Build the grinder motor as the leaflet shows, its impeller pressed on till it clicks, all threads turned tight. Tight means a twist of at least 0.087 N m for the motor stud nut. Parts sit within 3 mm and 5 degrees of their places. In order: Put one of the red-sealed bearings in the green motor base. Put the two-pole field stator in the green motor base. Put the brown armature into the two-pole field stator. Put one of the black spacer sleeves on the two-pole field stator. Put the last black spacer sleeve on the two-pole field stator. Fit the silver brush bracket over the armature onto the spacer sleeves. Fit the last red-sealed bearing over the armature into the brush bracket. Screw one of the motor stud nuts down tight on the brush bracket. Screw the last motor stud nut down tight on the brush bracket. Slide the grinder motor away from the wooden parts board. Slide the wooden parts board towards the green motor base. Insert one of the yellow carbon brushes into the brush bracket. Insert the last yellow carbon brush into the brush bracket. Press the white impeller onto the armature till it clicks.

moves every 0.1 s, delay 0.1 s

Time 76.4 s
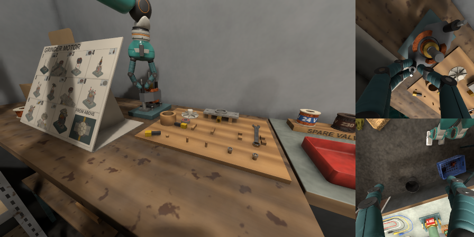C523 R602500199500600500429500571126t500425646i512574647m488574647e593443125 L471517376493600502597507524019t500519646i512483647m488483646e420441327 E544523

L501498500t500503500i500496500m500497500
Li500499500
Li500501500
hold
L500498500t500504500i500496500m500496500
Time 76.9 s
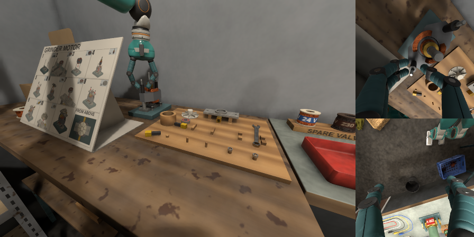C523 R602500199500600500429500571126t500425646i512574647m488574647e593443125 L471517376493600502597506524023t500520646i512481647m488480646e420440327 E544523

L500488500t500513500i500487500m500488500
L501477500500499500500t500515500i500485500m500485500
L509469497500497500500
L520468494500494499500m500494500
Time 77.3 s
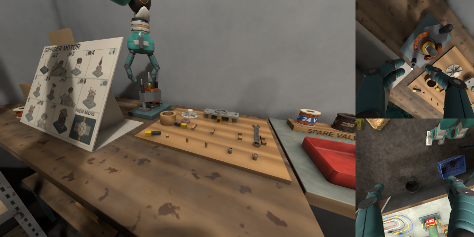C523 R602500199500600500429500571126t500425646i512574647m488574647e593443125 L474506375493600502596506527051t500535646i512467647m488467647e420439327 E544523

L535480492499489499500e523487503
L546493490499486499500
L551499489500485499500
L550500489500484499500
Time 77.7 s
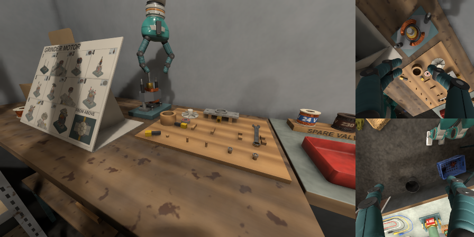C523 R602500199500600500429500571126t500425646i512574647m488574647e593442125 L491503371495600500590505544053t500536646i512465647m488466647e432434329 E544523

L549500488500484499500
L550500488500484498500
L550500488500484498500e539495500
L550501488500484499500
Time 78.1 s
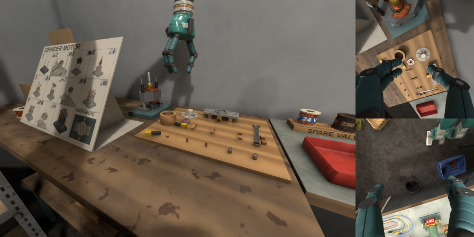C523 R602500199500600500429500571126t500425646i512574647m488574647e593443125 L516503365497600499574503567053t500536646i512465647m488466647e450432330 E544523

L550500488501485499500
L549501488500485498500
L549500489500484498500
L548501489501484499500
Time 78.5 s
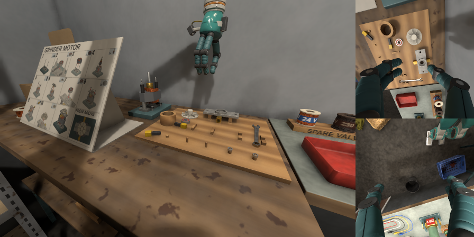C523 R602500199500600500429500571126t500425646i512574647m488574647e593443125 L535503361499600499559502581053t500536646i512465647m488466647e469433329 E544523

L546509489501486499500
L539520491501488499500
L523533495500493499500
L508541499500498499500
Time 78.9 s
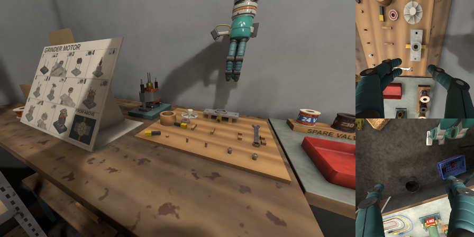C523 R602500199500600500429500571126t500425646i512574647m488574647e593443126 L551512357499600500544501590053t500536646i512465647m488466647e484440326 E544523

L500539501e503514503
L499534500
L500527499
L500521500
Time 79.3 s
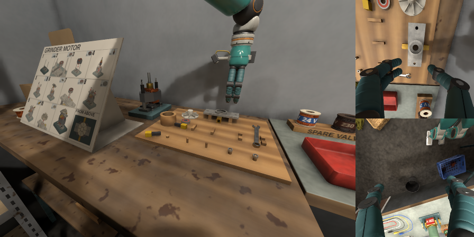C523 R602501199500600500429500571126t500425646i512574647m488574647e593443125 L552527356500600500544500590053t500536646i512465647m488466647e486447327 E544523

L500511501
hold
hold
hold
hold
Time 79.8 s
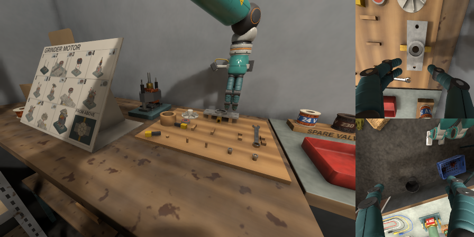C523 R602501199500600500429500571126t500425646i512574647m488574647e593443125 L552530357500600500544500590053t500536646i512465647m488466647e486448327 E544523

L500507500
L500515500
L500519500
L500518500
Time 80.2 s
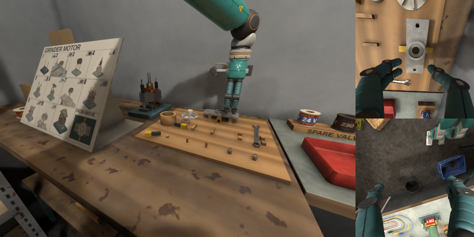C523 R602501199500600500429500571126t500425646i512574647m488574647e593443125 L552535357500600500544500590053t500536646i512465647m488466647e487451327 E544523

L500514500
L500510500
L500505500
hold
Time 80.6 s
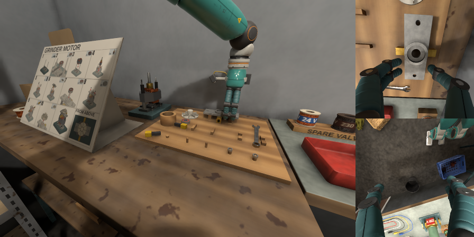C523 R602501199500600500429500571126t500425646i512574647m488574647e593443125 L552540356500600500544500590053t500536646i512465647m488466647e488454328 E544523

hold
Lt500496500i500504500m500504500
Lt500495500i500505500m500505500
Lt500495500i500505500m500505500
Lt500494500i500505500m500505500
Lt500494500i500505500m500505500
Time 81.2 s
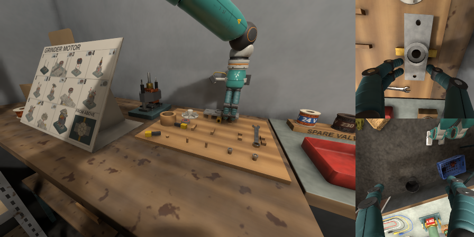C523 R602501199500600500429500571126t500425646i512574647m488574647e593443125 L552540356500600500544500590043t500531646i512470647m488471647e488454328 E544523

Lt500499500i500505500m500505500
Lt500493498i500505499m500505499
Lt500478492i500516495m500516495
Lt500464484i500525491m500525491
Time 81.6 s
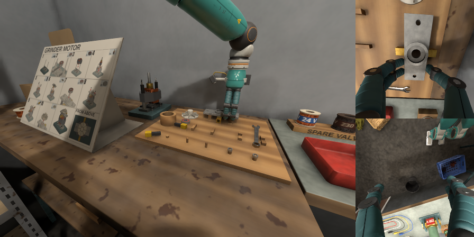C523 R602501199500600500429500571126t500425646i512574647m488574647e593443125 L551540356500600500544500590040t500530646i512473647m488472647e488454328 E544523

Lt500462481i500528489m500529489
Lt500462482i500529489m500529489
Lt500463482m500530489
hold
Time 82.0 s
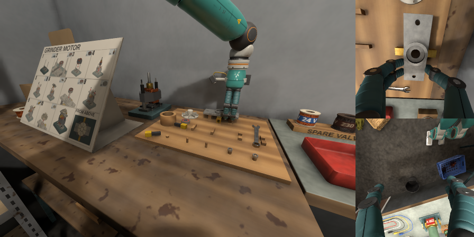C523 R602501199500600500429500571126t500425646i512574647m488574647e593443125 L551540356500600500544500590037t500527645i512473646m488473646e488454328 E544523

hold
L500487500
L500473500
L500460500
L500454499
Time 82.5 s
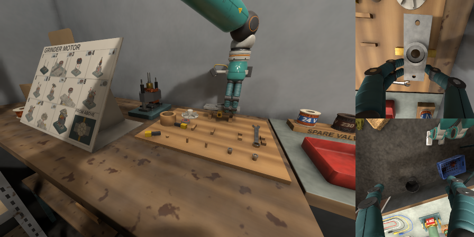C523 R602501199500600500429500571126t500425646i512574647m488574647e593443125 L551527357500600500544500590037t500527645i512473646m488473646e486448327 E544523

L500449499
L499447500500501501500
L492449502500505501500
L482454505500510500500e482476498
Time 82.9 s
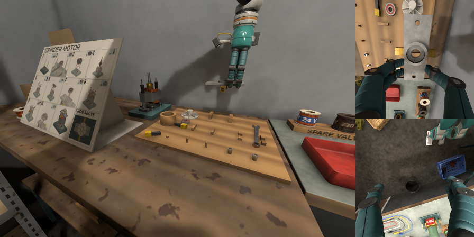C523 R602501199500600500429500571126t500425646i512574647m488574647e593443125 L550507357500600500547500589037t500527645i512473646m488473646e483438325 E544523

L468467509500517500500e470479503
L456481513500523500500
L450492515500527501500
L449497515500528501500
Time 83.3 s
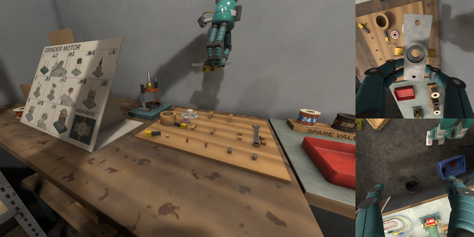C523 R602500199500600500429500571126t500425646i512574647m488574647e593443125 L530497363500600500576500565037t500527645i512473646m488473646e466431328 E544523

L449500515500529501500
L449500514500529500500
L449500514500528500500
L449499515500528501500
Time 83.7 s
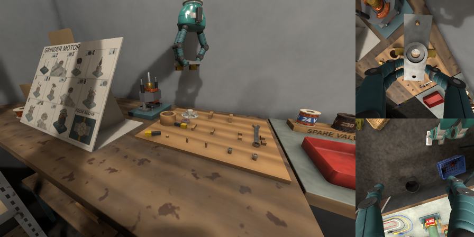C523 R602500199500600500429500571126t500425646i512574647m488574647e593443125 L507497370500600500596500527037t500527645i512473646m488473646e446433330 E544523

L450500515500529501500e463504497
L450500514500528501500e464504495
L451500514500527501500e466507494
L454501513500526501500e470508494
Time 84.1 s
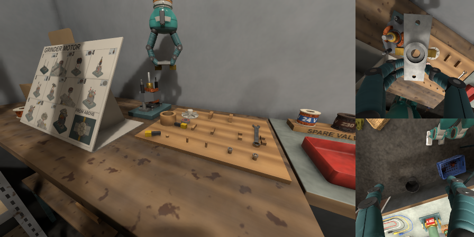C523 R602500199500600500429500571126t500425646i512574647m488574647e593443125 L488497375499600500600501490037t500527645i512473646m488473646e429436329 E544523

L460505511500523501500e475507494
L468506510501518500500
L478511507501513500500
L488514503500507500500
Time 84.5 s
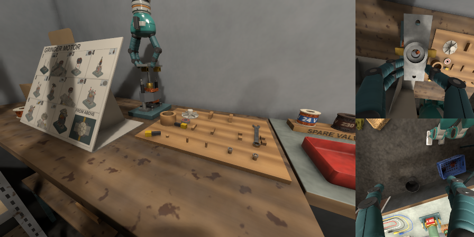C523 R602500199500600500429500571126t500425646i512574647m488574647e593443125 L473500380499600501593501463037t500527645i512473646m488473646e420439327 E544523

L495509501500503500500
hold
hold
hold
hold
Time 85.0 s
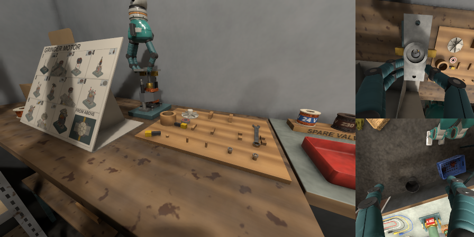C523 R602500199500600500429500571126t500425646i512574647m488574647e593443125 L472503380499600501592501460037t500527645i512473646m488473646e419439327 E544523

L500500501501500500500
L500501501503500500500
L500503500
L500504500
L500505500t500464483i500530488m500530488
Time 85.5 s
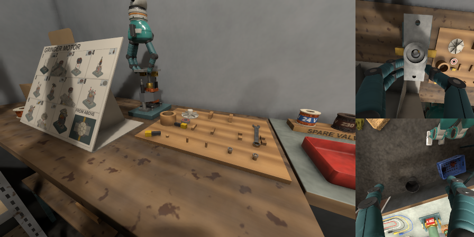C523 R602500199500600500429500571126t500425646i512574647m488574647e593443125 L472504380499600503592502460037t500527645i512473646m488473646e419440326 E544523

L500505500
L500505500
L500505500
L501505500
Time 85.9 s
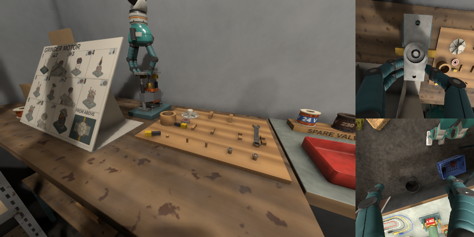C523 R602500199500600500429500571126t500425646i512574647m488574647e593443125 L472506380499600503592502460037t500527645i512473646m488473646e419440327 E544523

L501505500
L500505500
L500505500
L500505500
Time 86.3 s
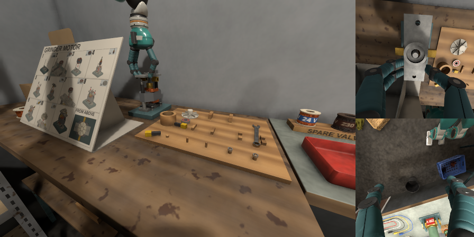C523 R602500199500600500429500571126t500425646i512574647m488574647e593443125 L472509380499600503592502460037t500527645i512473646m488473646e419441327 E544523

L500505500
L500505500
L500505500
L500505500
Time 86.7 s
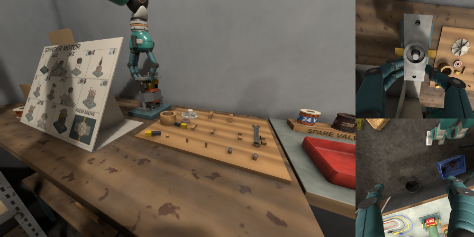C523 R602500199500600500429500571126t500425646i512574647m488574647e593443125 L472511380499600503592502460037t500527645i512473646m488473646e419441327 E544523

L500505500
L500505500
L500505500
L500505500
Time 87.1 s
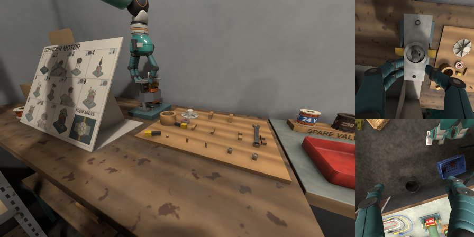C523 R602500199500600500429500571126t500425646i512574647m488574647e593443125 L472514380499600503592502460037t500527645i512473646m488473646e419442327 E544523

L500505500
L500504500
hold
L500500500
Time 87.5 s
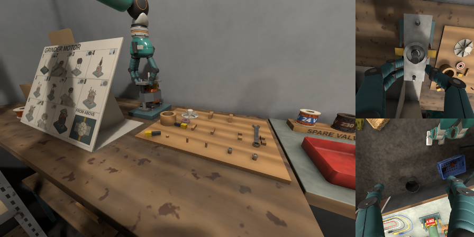C523 R602501199500600500429500571126t500425646i512574647m488574647e593443126 L472515380499600503592502460037t500527645i512473646m488473646e419442328 E544523

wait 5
Lt500477492i500519494m500519494
Lt500496499i500503499m500503499
L500500501t500501500i500499500m500499500
Lt500502500i500498500m500498500
Lt500503500i500497500m500497500
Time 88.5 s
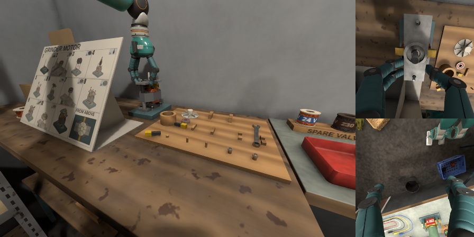C523 R602500199500600500429500571126t500425646i512574647m488574647e593443125 L472514380499600503592502460042t500530645i512471646m488471646e419442328 E544523

Lt500505500i500495500m500495500
Lt500506500i500495500m500495500
Lt500504500
hold
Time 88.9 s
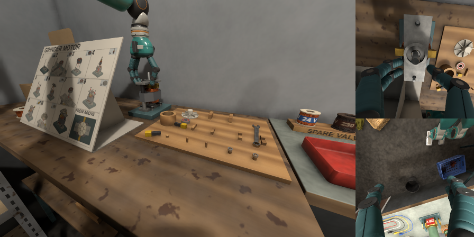C523 R602500199500600500429500571126t500425646i512574647m488574647e593443125 L472514380499600503592502460053t500535645i512466646m488466646e419442327 E544523

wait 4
L500499500
L500497500
L500491500
L500487500
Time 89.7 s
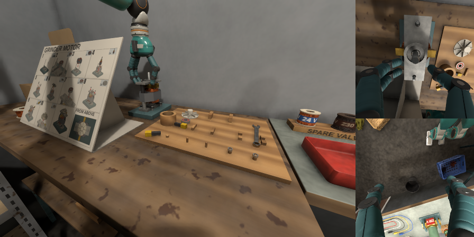C523 R602500199500600500429500571126t500425646i512574647m488574647e593443125 L472512380499600503592502460053t500535645i512466646m488465646e419442327 E544523

L500486499
L500488499
L500494500
hold
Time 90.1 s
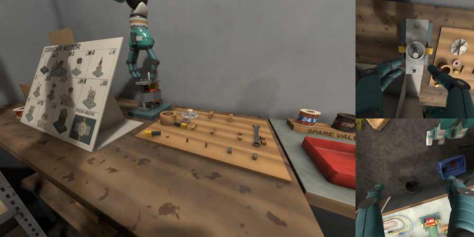C523 R602500199500600500429500571126t500425646i512574647m488574647e593443125 L472508380499600503592502460053t500535645i512466646m488465646e419441327 E544523

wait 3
Lt500501501i500499501m500499501
Lt500509503i500491502m500491502
Lt500521504i500478503m500479503
Lt500531501i500471501m500472501
Lt500528499i500473499m500473499
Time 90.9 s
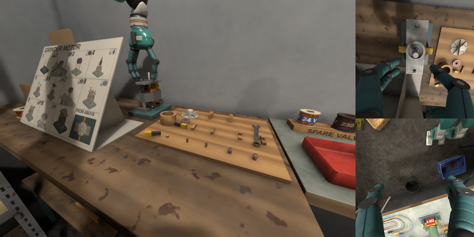C523 R602500199500600500429500571126t500425646i512574647m488574647e593443125 L472508380499600503592502460080t500549649i512452650m488452649e419441327 E544523

Lt500518497i500480497m500479497
Lt500511497
hold
Lt500503499
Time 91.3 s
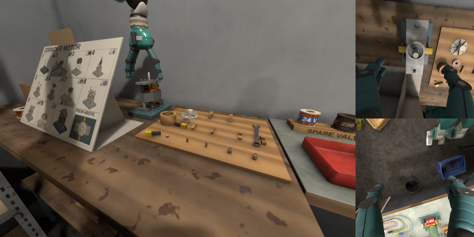C523 R602500199500600500429500571126t500425646i512574647m488574647e593443125 L472508380499600503592502460126t500573646i512428647m488427647e419441327 E544523

L502498498500495500500t500492500i500506500m500506500
L508495494500484500500t500487500i500511500m500512500
L514493491500474500500i500511500m500511500
L517494489500468500500t500491499i500510499m500510499
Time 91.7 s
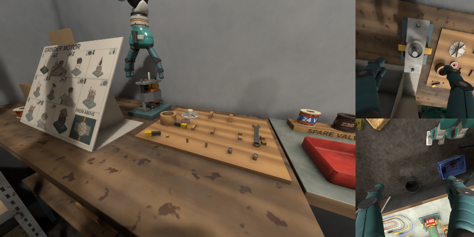C523 R602500199500600500429500571126t500425646i512574647m488574647e593443125 L474507379498600503597502476113t500565646i512435647m488435647e420440327 E544523

L517497488499466499500t500494499i500510499m500510499
L517499487499465499500t500494500i500510500m500511500e509494501
L518499487500465500500t500494500i500511500m500512500
L518499487500465500500t500493500i500512498m500512497
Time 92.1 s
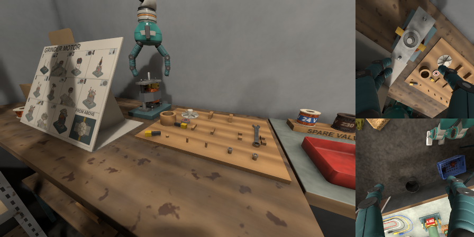C523 R602501199500600500429500571126t500425646i512574647m488574647e593443125 L483505372498600502594501533090t500556645i512449647m488449647e424438328 E544523

L518500488499465499500t500493500i500511494m500512493
L518499488499465499500t500492500i500512488m500513487
L518500488500465499500t500492498i500512486m500512487
L518500487500465499500t500491495i500511490m500511491e510493501
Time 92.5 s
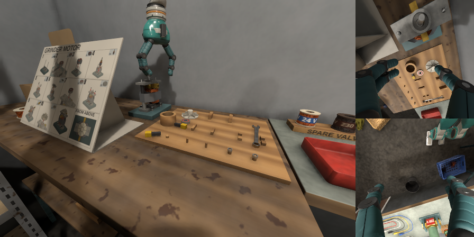C523 R602501199500600500429500571126t500425646i512574647m488574647e593443125 L491506367498600500564501576064t500547645i512465636m488467635e428437329 E544523

L517501487500465499500t500491491i500510495m500508496e511492501
L517502488500465500500t500490487i500503498m500502498e512494502
L517506488499464500500t500489488i500504499m500503499e512497503
L518506487500465499500t500491493e511496502
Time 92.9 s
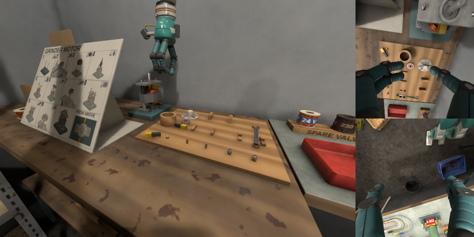C523 R602501199500600500429500571126t500425646i512574647m488574647e593443126 L498507362498600500523501597046t500536634i512473631m488473631e433435329 E544523

L518509487500465499500t500493497m500502500e512496501
L517514487500465500500t500501504i500504499m500503499
L517520488500465500500t500506503i500501500m500501500
L517530489500466499500t500498499
